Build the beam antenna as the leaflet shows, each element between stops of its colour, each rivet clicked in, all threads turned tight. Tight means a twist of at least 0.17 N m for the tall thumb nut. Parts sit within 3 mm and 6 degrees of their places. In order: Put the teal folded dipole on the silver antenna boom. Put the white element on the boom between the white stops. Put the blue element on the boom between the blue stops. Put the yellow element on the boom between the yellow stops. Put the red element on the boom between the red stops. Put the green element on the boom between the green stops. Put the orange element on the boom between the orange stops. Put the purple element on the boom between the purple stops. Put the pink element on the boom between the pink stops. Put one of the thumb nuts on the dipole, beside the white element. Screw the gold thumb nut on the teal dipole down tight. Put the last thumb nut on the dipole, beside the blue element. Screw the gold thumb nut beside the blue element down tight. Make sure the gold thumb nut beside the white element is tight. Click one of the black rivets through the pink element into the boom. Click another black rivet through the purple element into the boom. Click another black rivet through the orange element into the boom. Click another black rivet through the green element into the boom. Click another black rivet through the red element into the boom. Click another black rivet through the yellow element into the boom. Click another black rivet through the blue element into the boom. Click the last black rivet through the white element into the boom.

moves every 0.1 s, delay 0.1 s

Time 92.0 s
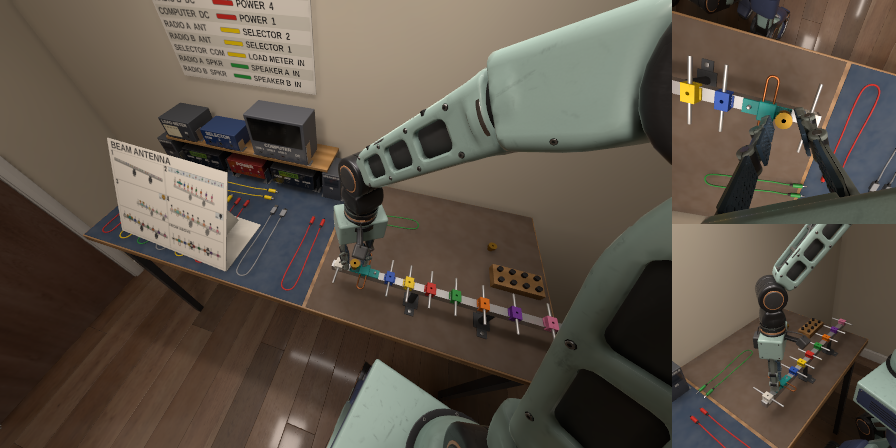C552 R512637328500600500405500470033e545507272 E533552

R500500500500447500500
R500500500499448500500
R500500500499446500500
R501500500500447500500
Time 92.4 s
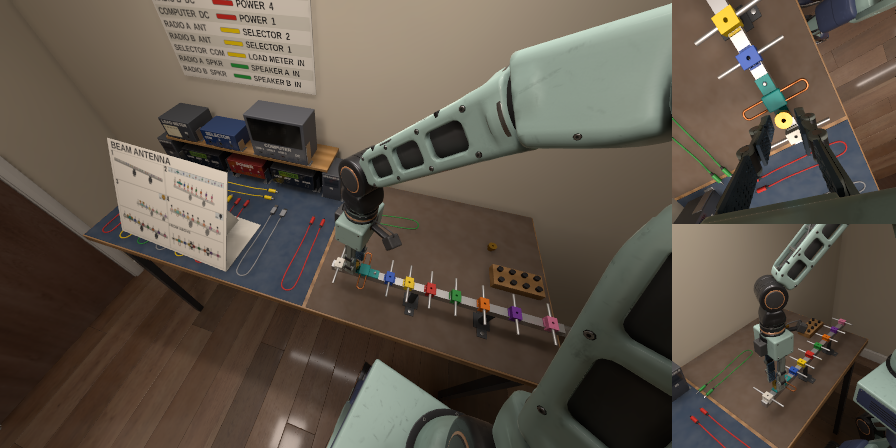C552 R512637328500600500456500410033e550509274 E533552

R500500500500447500500
R500501500500448500500
R500500500500446500500
R500500500500446500500
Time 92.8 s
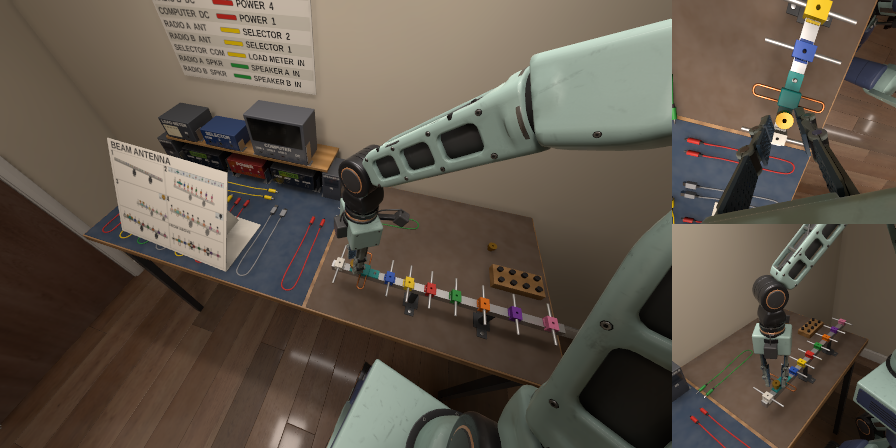C552 R512637328500600500523500403033e557511277 E533552

R500500500500447500500
R500501500500446500500e523512511
R500501500500447500500
R500500500500448500500
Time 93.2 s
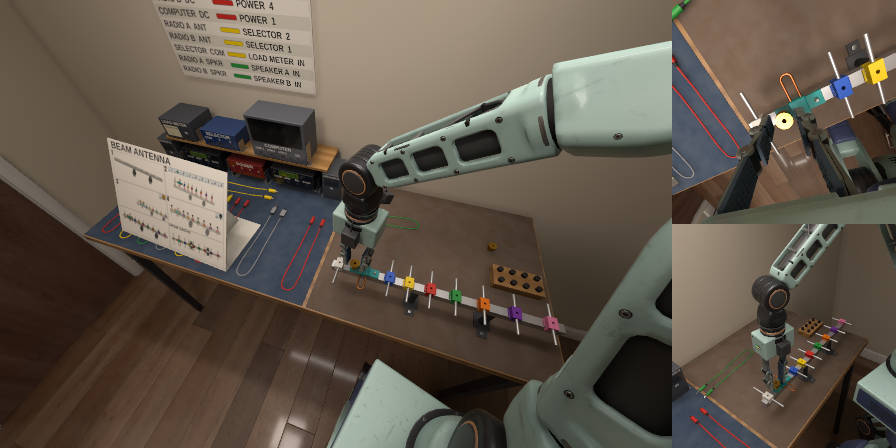C552 R512637328500600500591500459033e565515281 E533552

R500500500500447500500
R501500500500447500500
R501500500500450500500
R500500500500462500500
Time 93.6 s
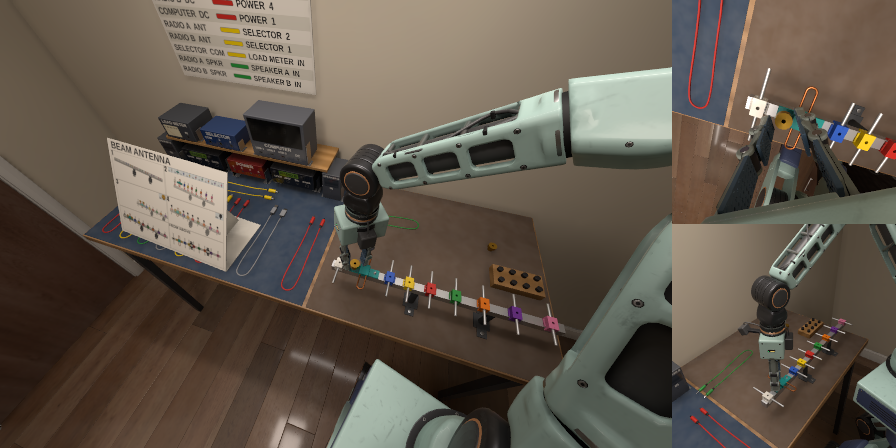C552 R512637328500600500593500536033e575521286 E533552

R499501500500474499483
R500501500500485499500
R499500500500491500500
R501500500500495500500
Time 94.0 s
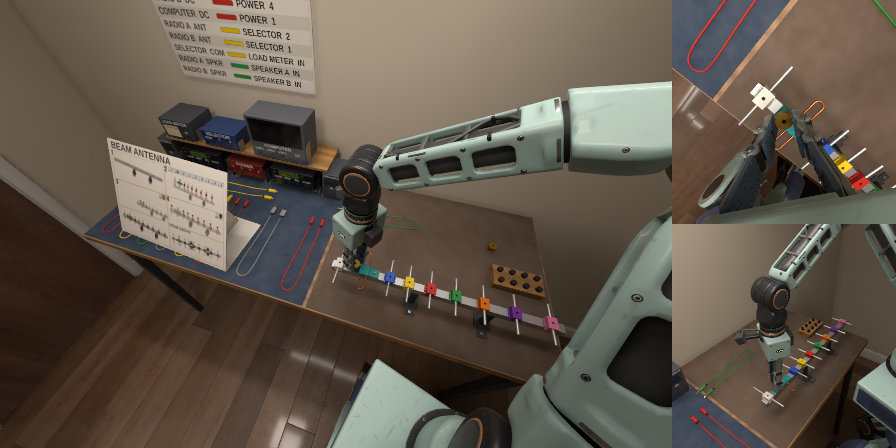C552 R512637328500600500574500567023e579526288 E533552

hold
R501500500500500500492
hold
R501500500500505500500
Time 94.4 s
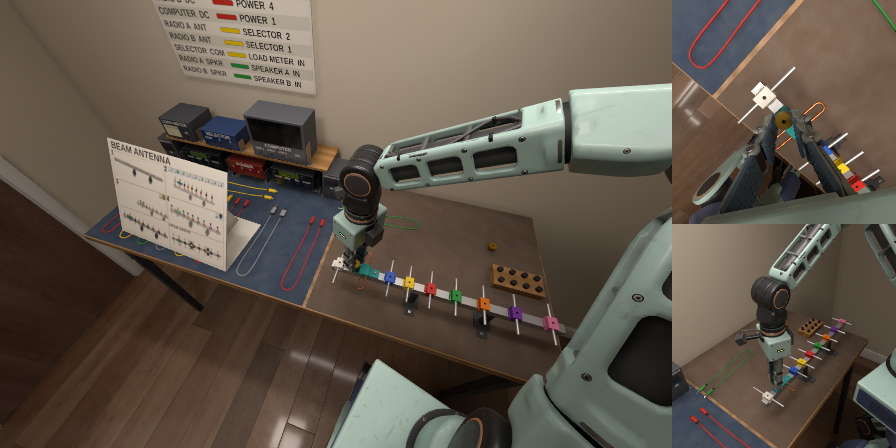C552 R512637328500600500572500569022e579526289 E533552

R501500500500524500500
R500500500500544500500
R500500500500554500500
R500499500500556500500
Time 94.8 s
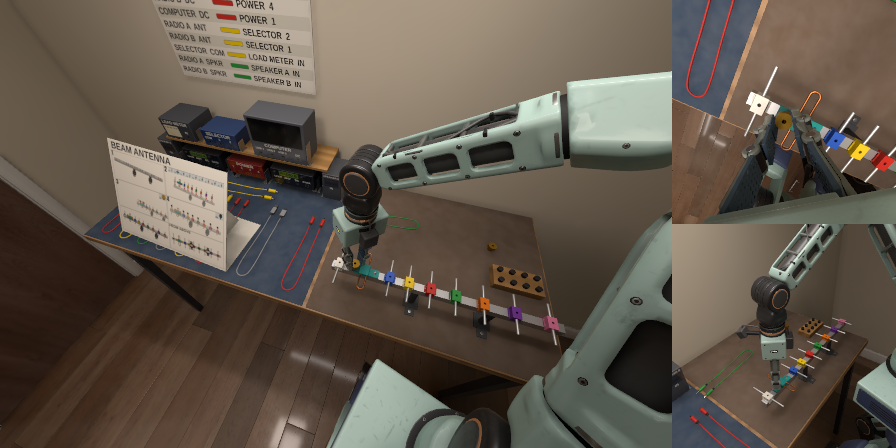C552 R512637328500600500591500541022e576523287 E533552

R500499500500555500500
R500499500500556500500
R500499500500555500500
R500499500501556500500
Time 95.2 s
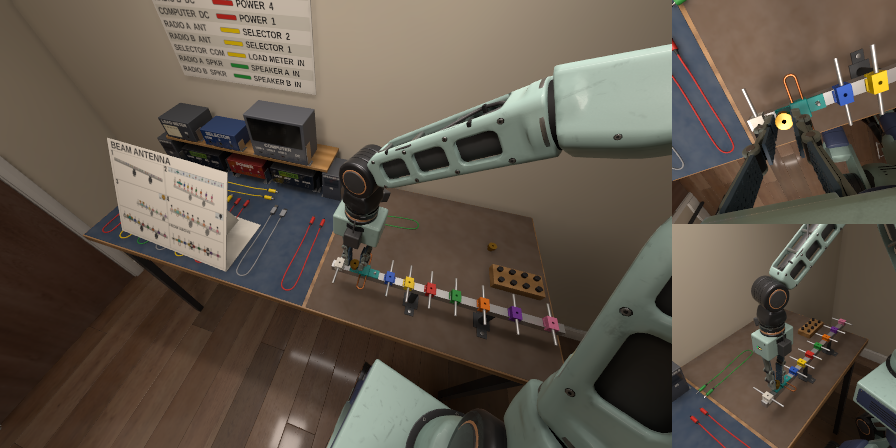C552 R512637328500600499587500450022e566516282 E533552

R500499500501555500500
R500499500500555500500
R499499500500556500500
R499499500500555500500
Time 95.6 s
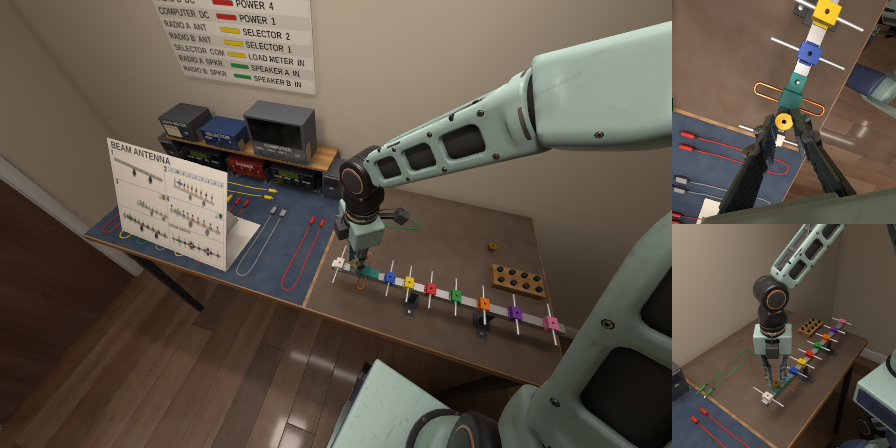C552 R512637328500600500521500402022e557511277 E533552

R499499500500554500500
R499499500500556500500
R499499501500555500500
R499498501500556500500
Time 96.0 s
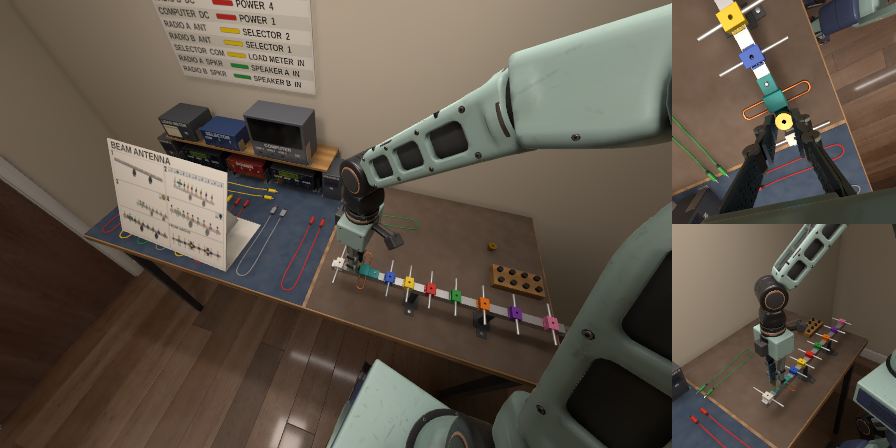C552 R512637328500600500442500419022e550509274 E533552

R499498501501554500500
R499498501501555500500
R499498501500555500500
R500498501500556500500
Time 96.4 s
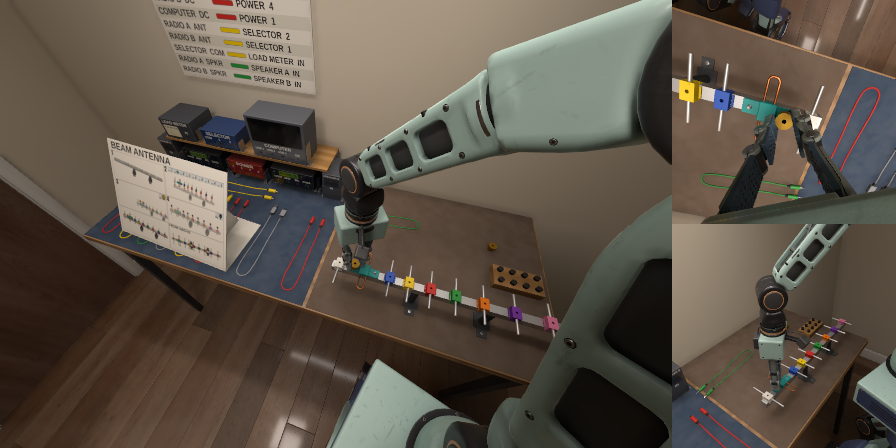C552 R512637328500600500403500477022e545508272 E533552

R500498501501556500500
R500498501501555500500
R500498501501555500500
R500498501500556500500
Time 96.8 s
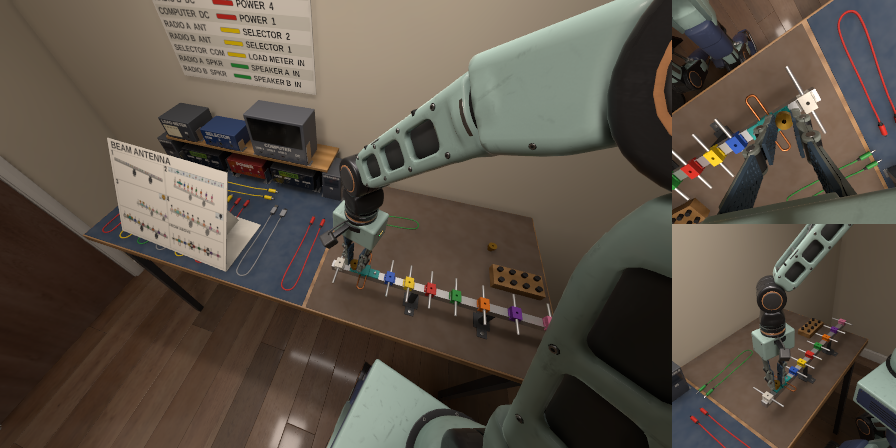C552 R512637328500600500424500565022e541507270 E533552

R500498501500556500500
R500498501501556500500
R500498500501556500500
R500498500500555500500
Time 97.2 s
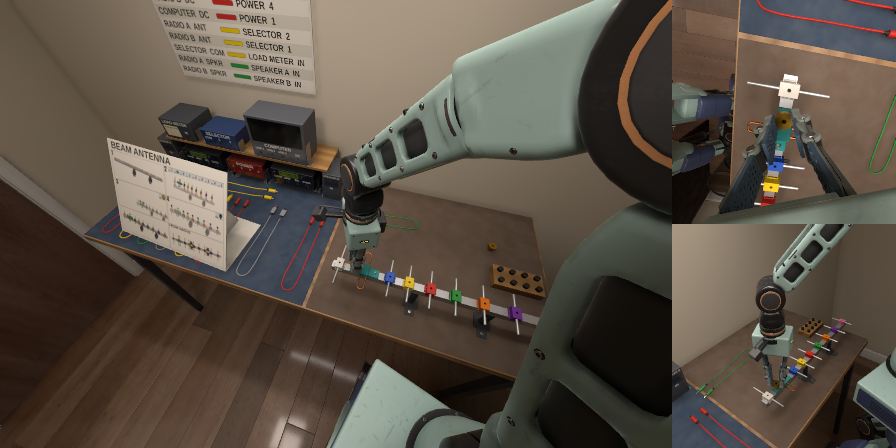C552 R512637328500600500498500600022e537507269 E533552

R500498500500555500500
R500498500500552500500
R500498500500532500500
R500498500500511500500
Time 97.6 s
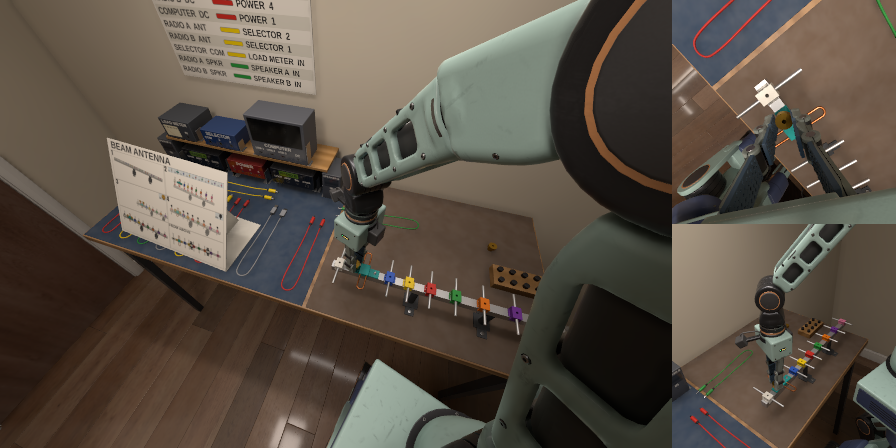C552 R512637328500600500568500574022e534507268 E533552

hold
hold
R500498500500497500511
R500499500500490500500
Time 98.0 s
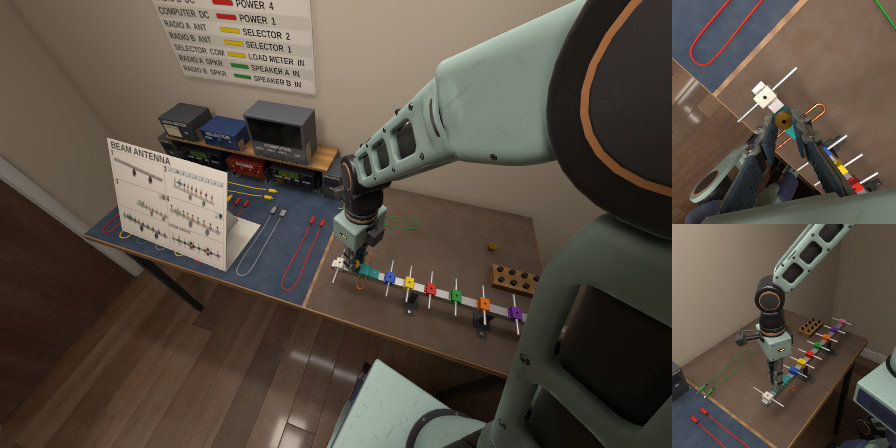C552 R512637328500600500570500571022e533507268 E533552

R500499500500473499500
R500501499500456499500
R500501499500448500500e511501503
R501500500500447500500
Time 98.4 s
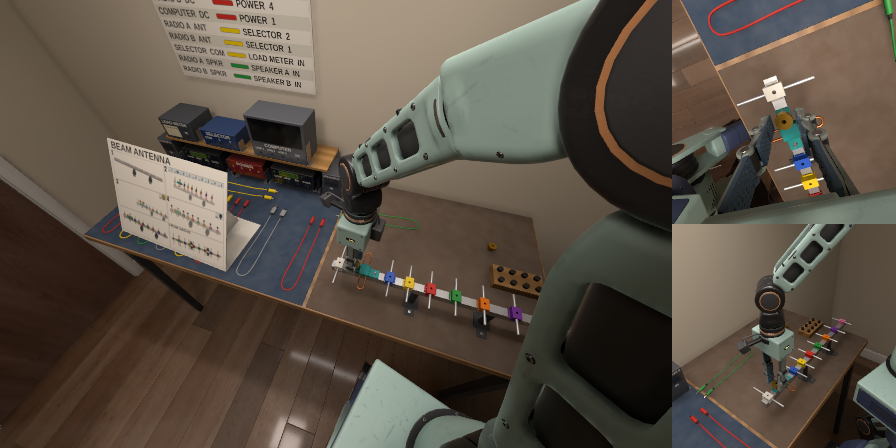C552 R512637328500600500530500595033e535507268 E533552

R501500500499447500500
R500500499499446500500
R500500500500446500500
R500500500500447500500
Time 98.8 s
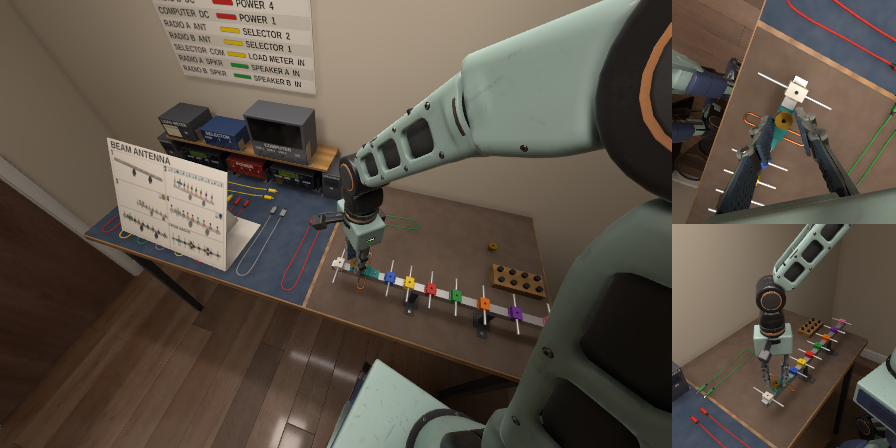C552 R512637328500600500460500592033e539507270 E533552

R500500500500447500500
R500500500500447500500
R500500500500446500500
R500500500499448500500
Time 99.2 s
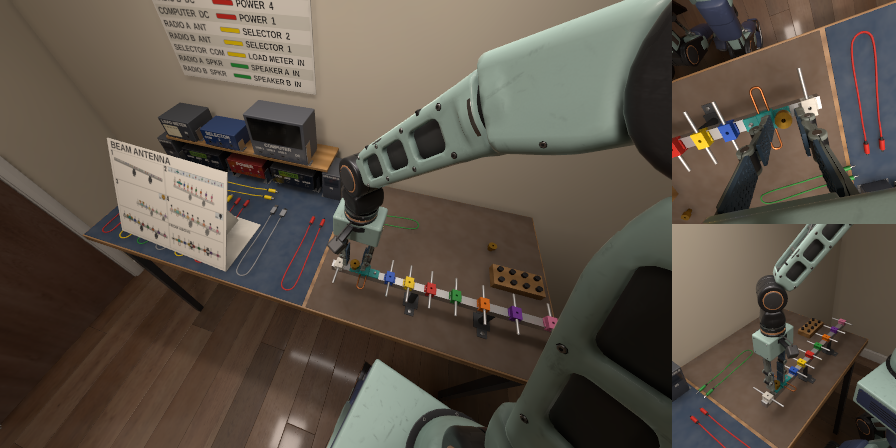C552 R512637328500600501406500535033e542507271 E533552

R500500500500446500500
R500500500500447500500
R500500500500447499500
R500500501500447500500e514503507
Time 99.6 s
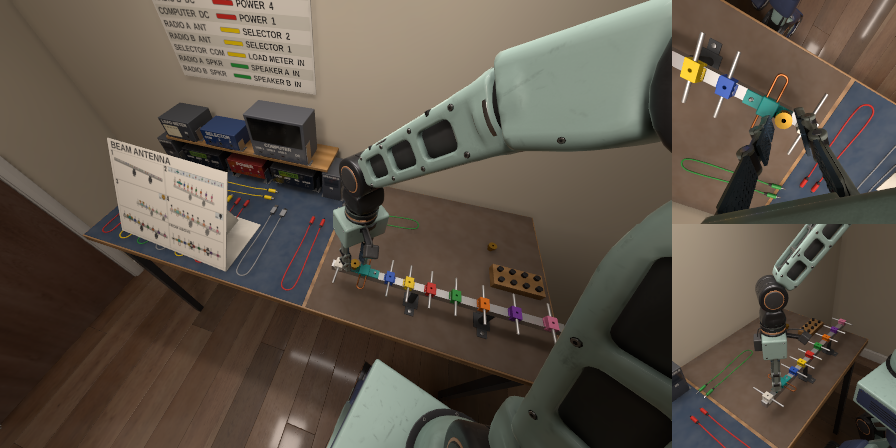C552 R512637328500600500410500457033e546508272 E533552

R500500500500447500500
R501500500500447500500
R500501500500446500500
R500500500500447500500
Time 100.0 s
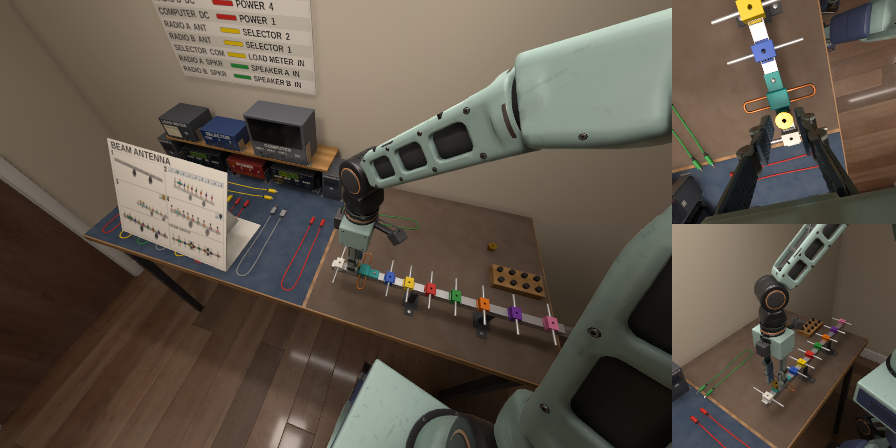C552 R512637328500600500477500403033e552509275 E533552

R500500500500447499500
R500500500500446499500
R500501500499447500500e521510510
R500500500499447500500
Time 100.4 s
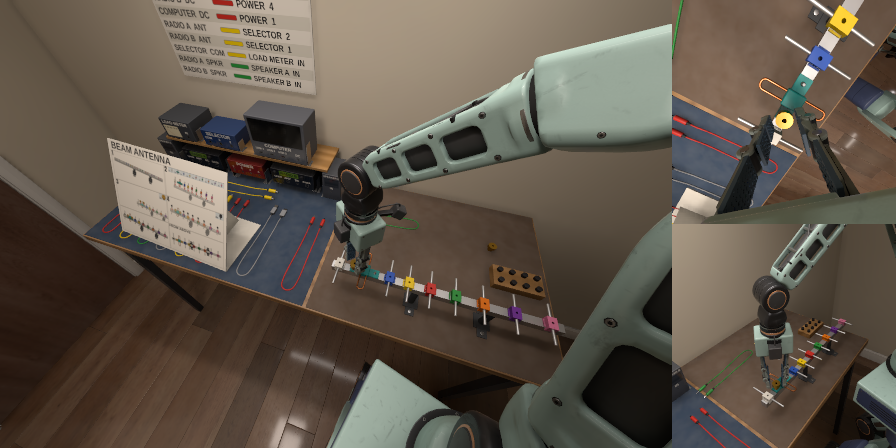C552 R512637328500600500546500411033e558512278 E533552

R500500500500446500500
R500500500500447500500
R501501500500447500500
R501501500500447500500
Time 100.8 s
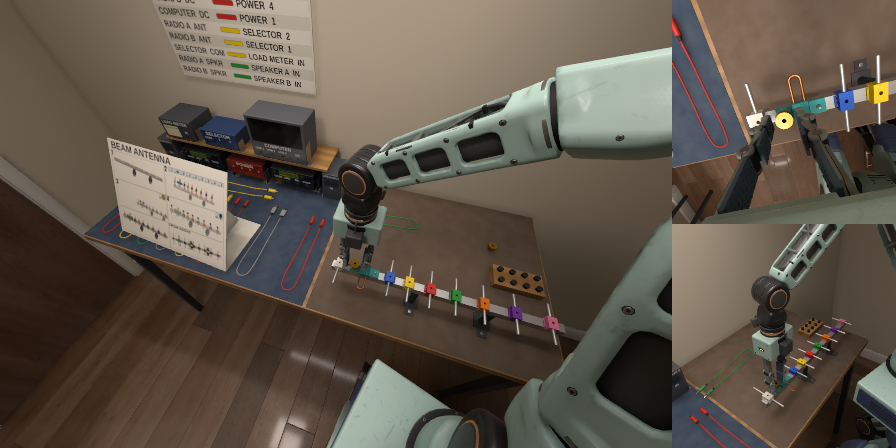C552 R512637328500600500598500481033e567516282 E533552

R500500500500447500500
R499500500500449500500
R500500500500461500500
R500500500499474500483e512512508
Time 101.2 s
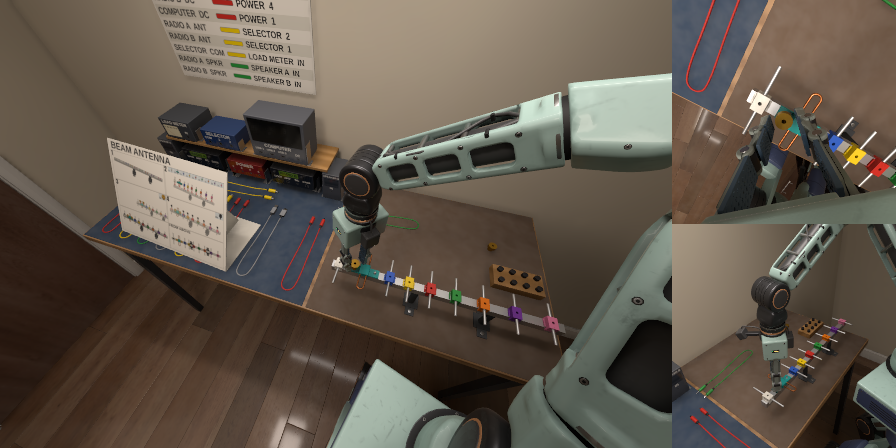C552 R512637328500600500584500554033e576523287 E533552

R500500500499485500500
R500501500500491500500
hold
R501500500500499500500
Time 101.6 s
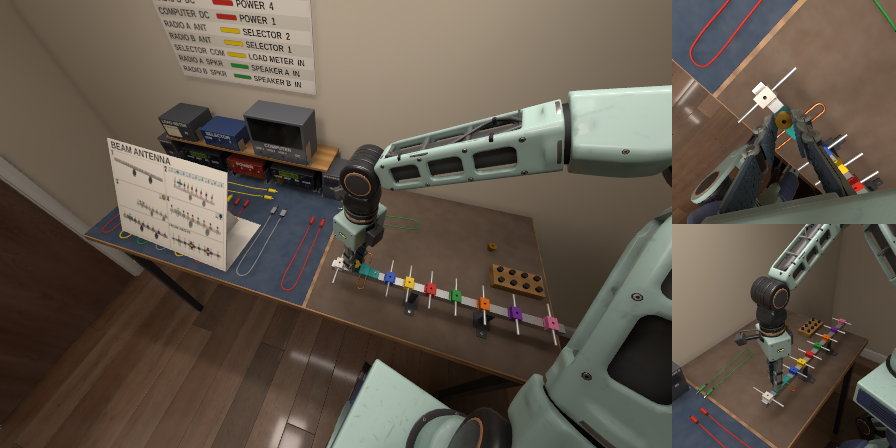C552 R512637328500600500571500571022e580527289 E533552

R501500500500500500492
hold
hold
hold
R501500500500523500500
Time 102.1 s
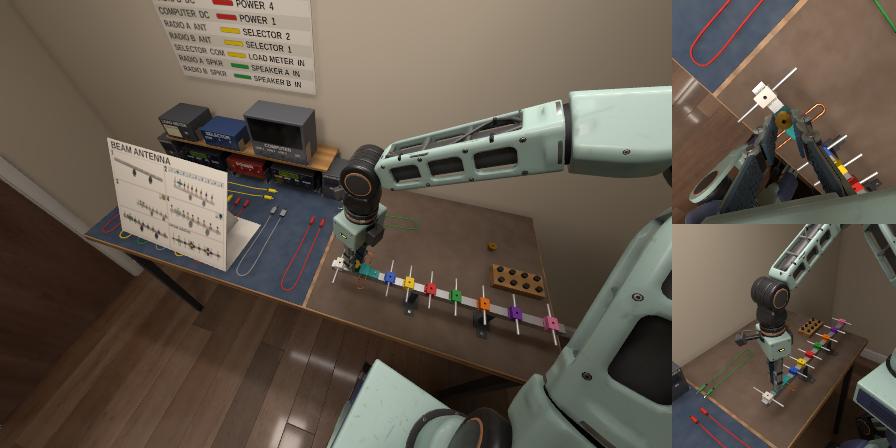C552 R512637328500600500570500571022e580527289 E533552

R501500500500547500500
R501500500500556499500
R500500500500556499500
R500500500500557500500
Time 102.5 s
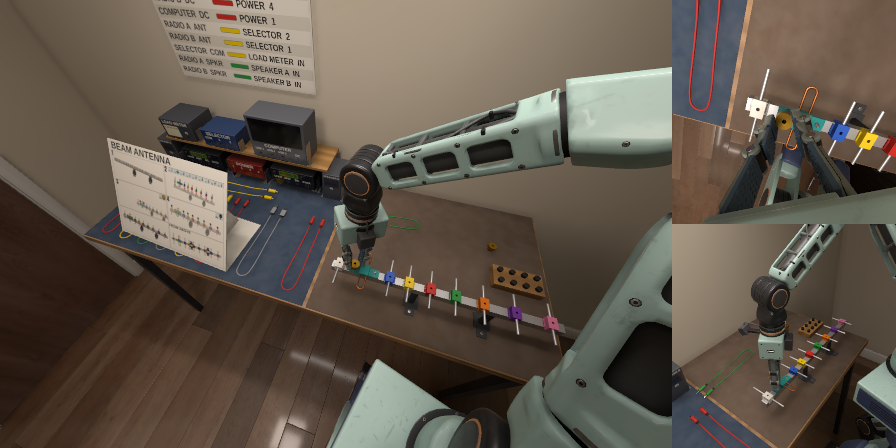C552 R512637328500600500599500515022e574521286 E533552

R500500500500556500500
R500500500500556499500
R500500500500556499500
R500500500500556500500
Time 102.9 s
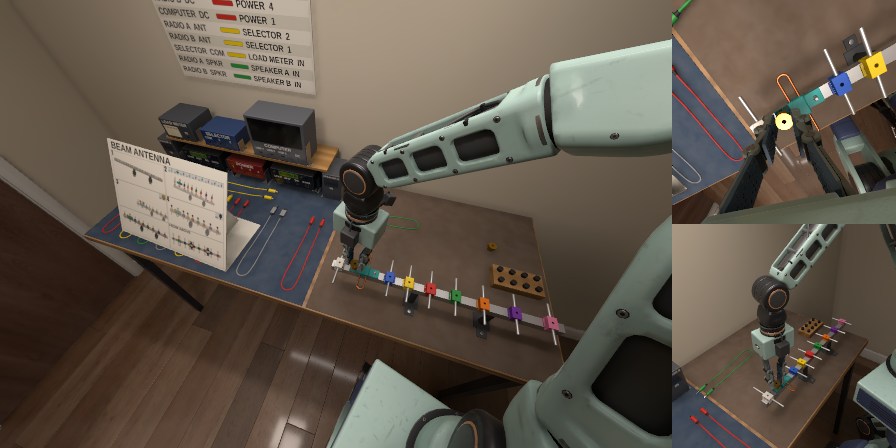C552 R512637328499600500577500436022e564515281 E533552

R499500500500556500500
R499499500500555499500
R499499500500555499500
R499499500500555500500
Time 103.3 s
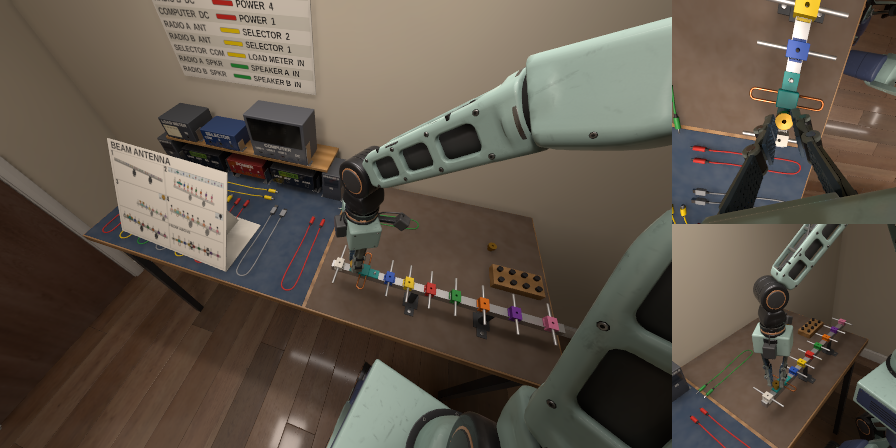C552 R512637328500600500514500401022e555511277 E533552

R499499500501555500500
R499499501501555500500
R499499501501556500500
R499499501501556500500
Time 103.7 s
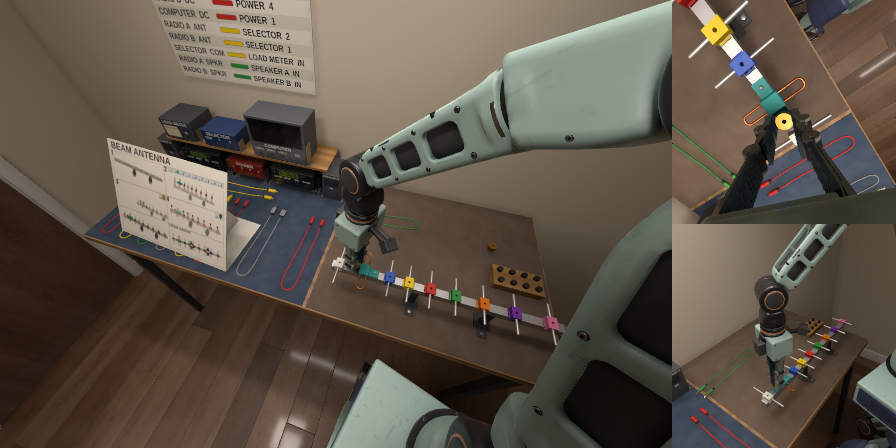C552 R512637328500600500437500422022e549508274 E533552

R499499501501555500500
R499499501501555500500
R500499501501556500500
R500499501501556500500
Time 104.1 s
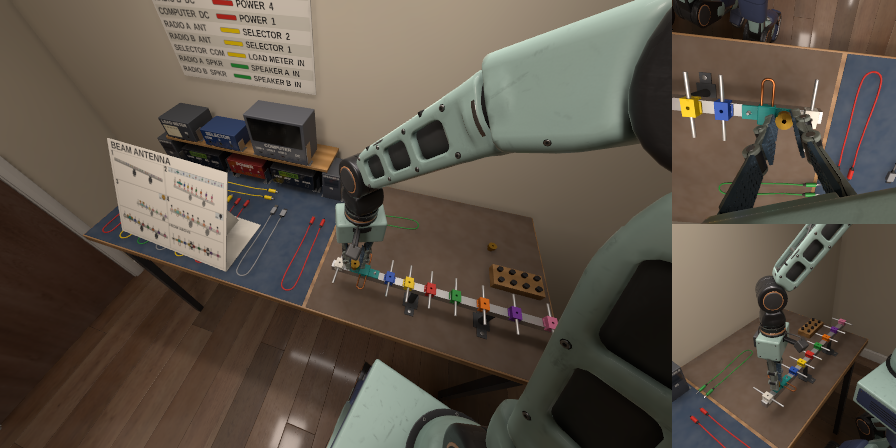C552 R512637328500600500400500494022e544507272 E533552

R500499501501555500500
R500499501501555500500
R500499501500556500500
R500499501500556500500
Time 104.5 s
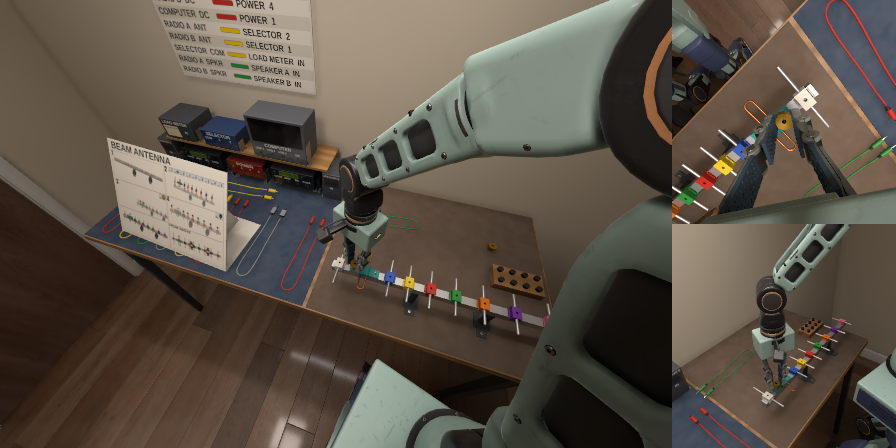C552 R512637328500600500428500570022e540507270 E533552

R500499501501555500500
R500499501501557500500
R500499500501557500500
R500498500501556500500
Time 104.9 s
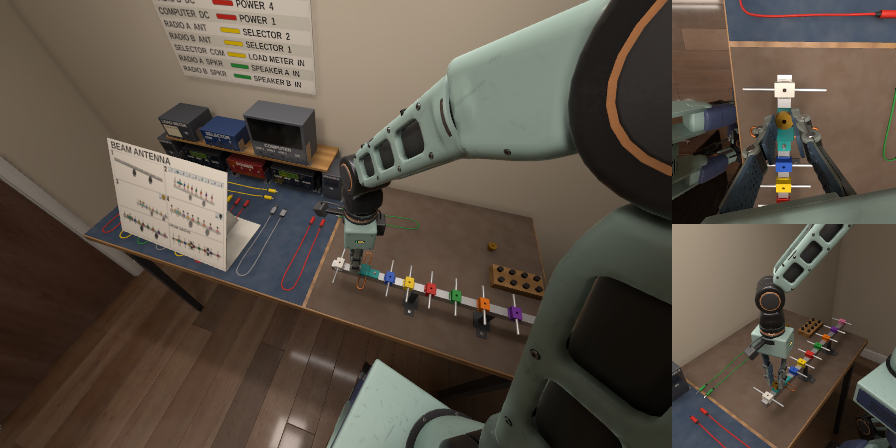C552 R512637328500600500514500599022e536507269 E533552

R500498500500552500500
R500498500500532500500
hold
hold
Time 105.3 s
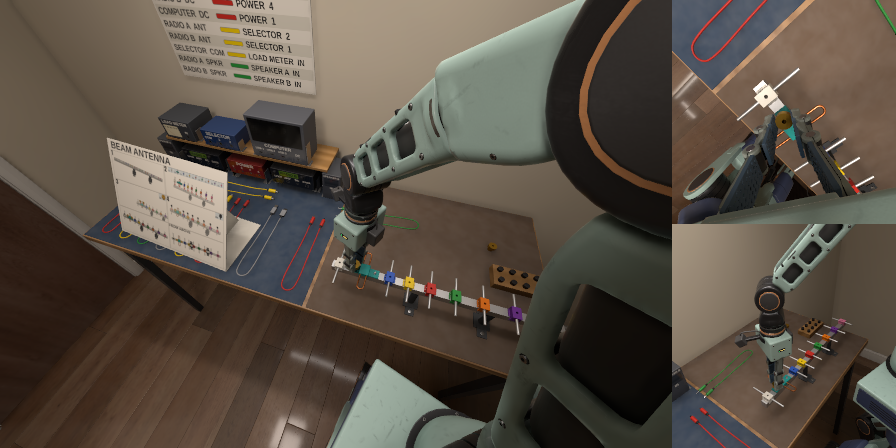C552 R512637328500600500568500573022e533507268 E533552

hold
R500499500500497500511
R500499500500490500500
R500499500500473500500
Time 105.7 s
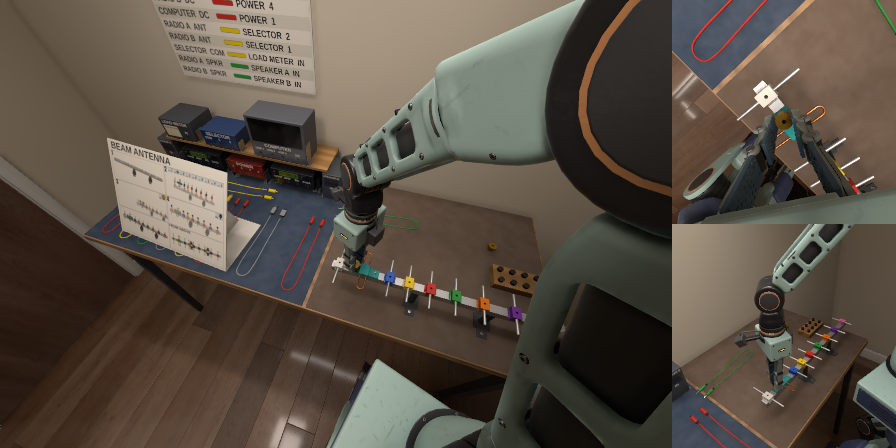C552 R512637328500600500565500576025e533507268 E533552

R501501499500456499500
R501501499500448499500e510501503
R500501500500446500500
R500500500500447500500
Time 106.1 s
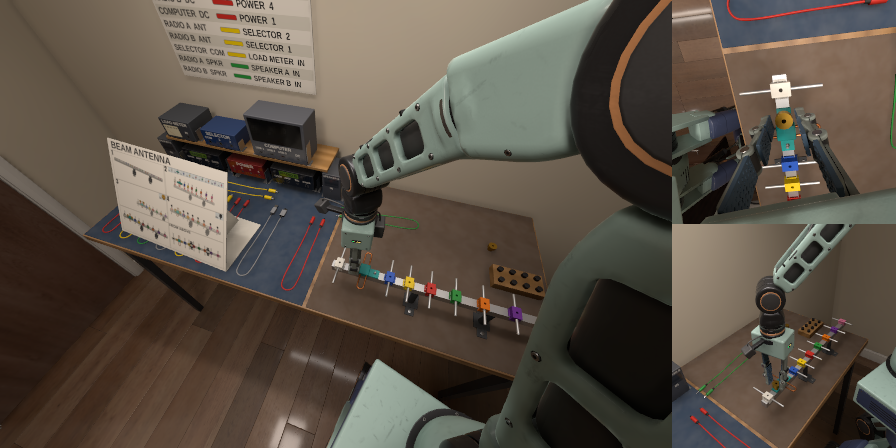C552 R512637328501600500516500599033e536507269 E533552

R500500499499447500500
R500500500499446500500
R500500500500447500500
R500500500500447500500
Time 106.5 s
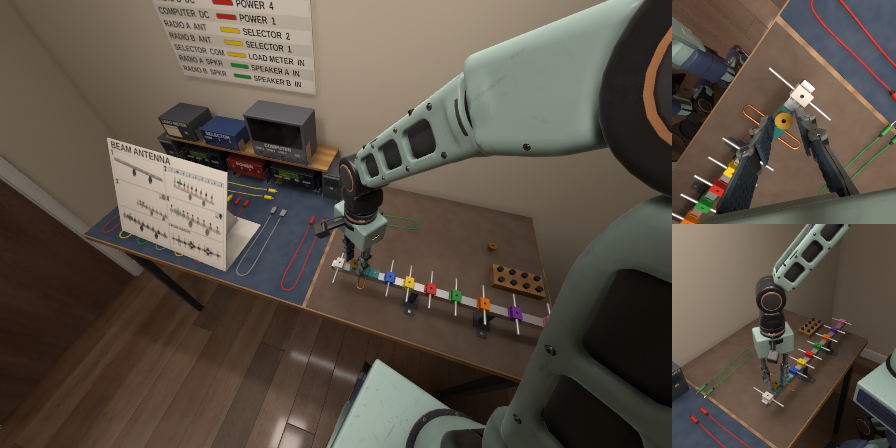C552 R512637328500600500440500580033e540507270 E533552

R500500500500447500500
R500500501500446500500
R500500500500446500500
R500500499499446500500
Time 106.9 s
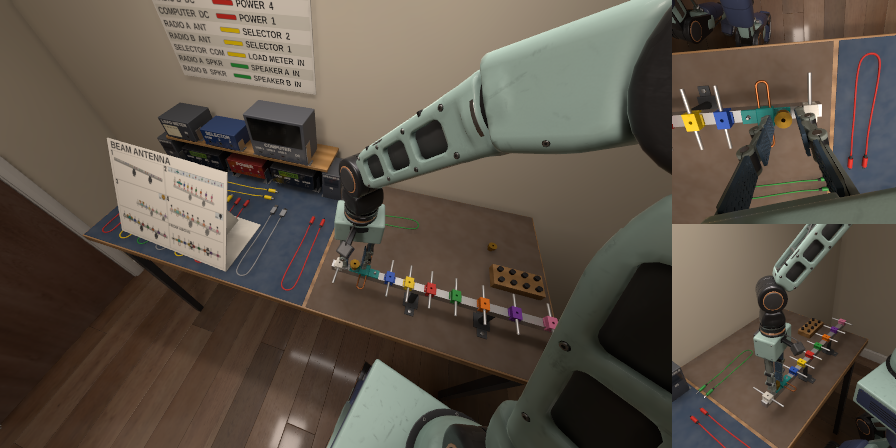C552 R512637328500600501400500502033e543507271 E533552

R501500500499446500500
R500500501500446500500
R500500500500447500500e514503506
R500500499500446500500
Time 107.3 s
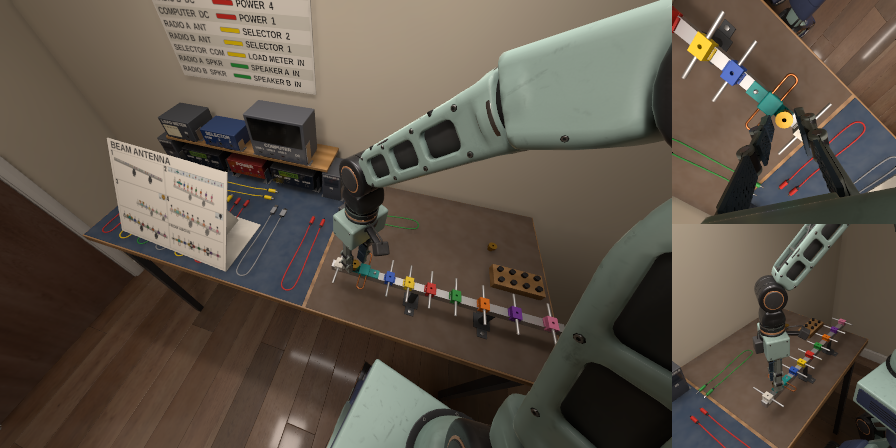C552 R512637328500600500422500437033e548508273 E533552

R501501500500447500500
R500501500500446500500
R499500500500446500500
R500500501500446500500
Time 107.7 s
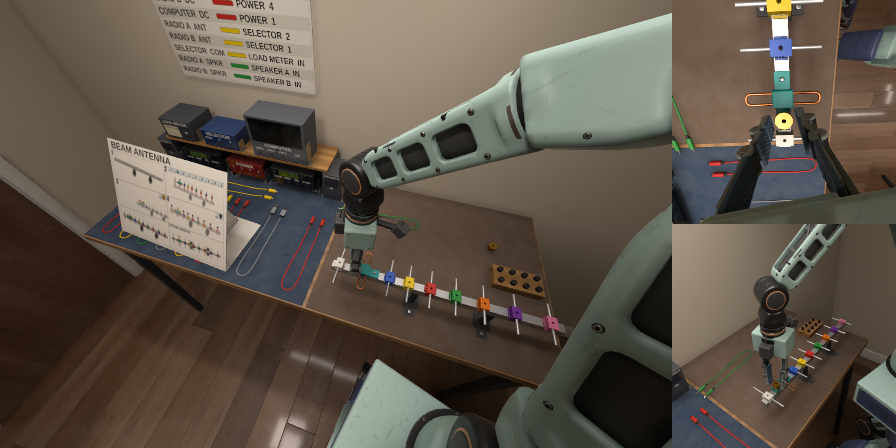C552 R512637328500600500502500400033e554510276 E533552

R500500500500446500500
R500500500500446500500e521510509
R500500500500446500500
R500500500500447500500
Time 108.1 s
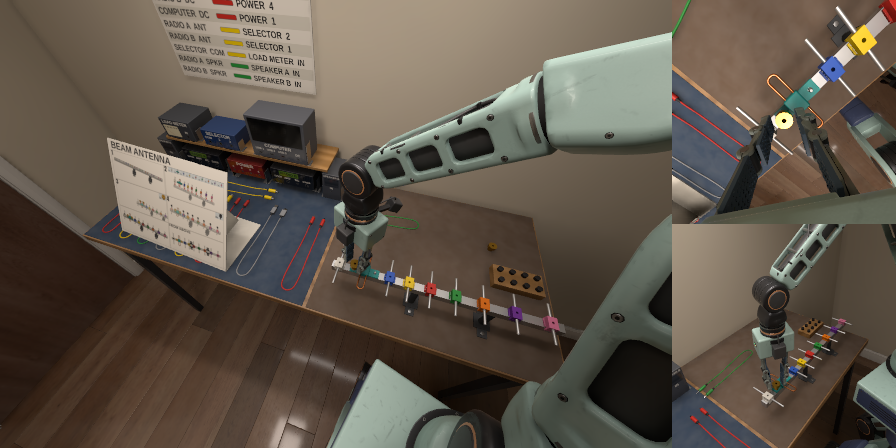C552 R512637328500600500574500432033e562513279 E533552

R500500500500450500500
R500501500500462500500
R500501500500474500483
R500500500500485500500
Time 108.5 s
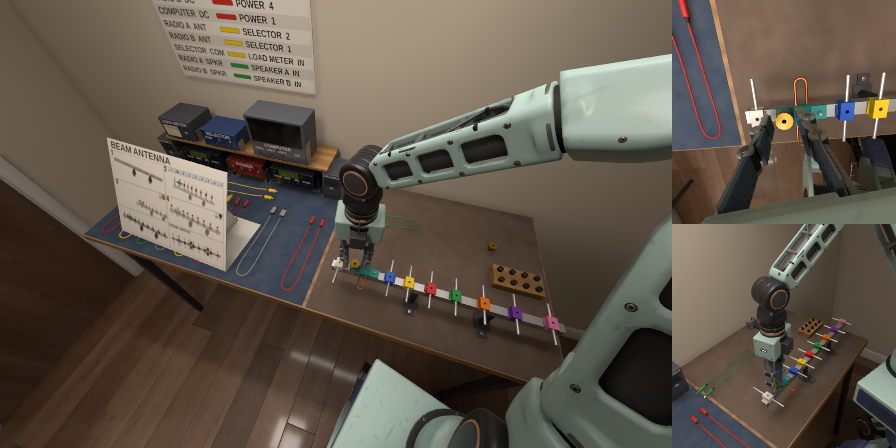C552 R512637328500600500599500487033e570518283 E533552

R500500500500491500500
R500500500500495500500
hold
hold
